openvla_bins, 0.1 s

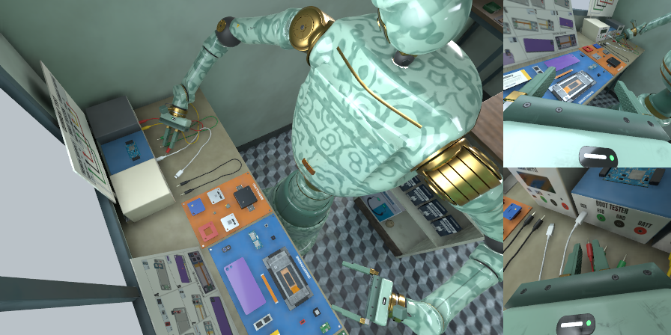R -335 -94 1050, -35 92 19, -92 -37 11, 21. L 253 333 733, -90 -23 37, 38 -83 40, 110. Base. Camera 961, 7 -44 -90

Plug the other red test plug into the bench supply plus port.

128 131 132 129 128 128 48 128 128 128 128 128 128 255 128 128 128
